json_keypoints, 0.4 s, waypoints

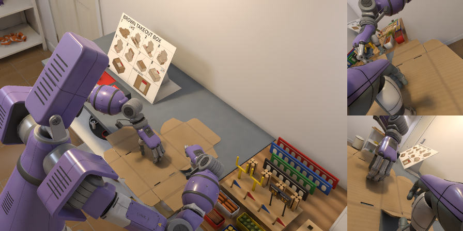R 520 -133 49, 11 28 -95, 33 89 30, 27, tips 16 18 107, 16 75 108, 6 44 74, -10 40 66. L 426 17 18, -8 -5 -100, -21 98 -3, 53, tips 15 -13 124, 21 -80 126, 4 -81 125, -12 -81 122. Base. Camera -172 -847 1272, 46 55 -69, 77 -63 1
{"right": {"points": [506.8, -166.2, 163.6, 512.1, -153.6, 42.1, 527.6, -111.6, 56.2], "thumb": [15.6, 17.6, 106.6], "index": [16.5, 75.3, 107.6], "middle": [6.3, 43.8, 74.2], "ring": [-10.1, 40.0, 66.1]}, "left": {"points": [435.0, 23.2, 137.6, 418.4, 53.0, 17.0, 433.6, -18.3, 19.3], "thumb": [14.6, -12.6, 124.2], "index": [20.9, -80.4, 125.6], "middle": [4.1, -80.5, 125.4], "ring": [-12.4, -80.7, 121.6]}, "base": [0.0, 0.0, 0.000]}

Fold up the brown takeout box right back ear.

{"right": {"points": [505.3, -121.6, 166.0, 513.7, -98.3, 46.4, 528.3, -59.2, 63.6], "thumb": [16.5, 18.8, 106.3], "index": [16.5, 75.2, 107.6], "middle": [5.5, 43.8, 74.4], "ring": [-10.1, 40.0, 66.4]}, "left": {"points": [435.5, 27.0, 125.9, 420.0, 46.8, 5.1, 431.8, -9.2, 8.0], "thumb": [12.1, -17.6, 125.2], "index": [20.9, -80.6, 125.6], "middle": [4.1, -81.0, 125.3], "ring": [-12.4, -80.6, 121.6]}}
